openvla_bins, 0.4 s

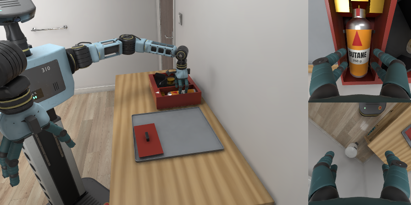R -256 122 473, 5 85 52, 60 -44 67, 112, tips 19 -66 131, 19 66 131, -19 66 131, -19 -66 131. L 163 -85 1257, 5 83 55, -16 -54 83, 60, tips 18 38 131, 19 -38 131, -19 -38 131, -19 38 131. Camera 685, -5 -85 -52

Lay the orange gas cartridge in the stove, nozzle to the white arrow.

128 128 128 128 128 128 255 128 128 128 128 128 128 128 128 128 128 128 128 120 108 127 139 127 129 235 128 147 128 128 107 128 128 108 128 128 150 128
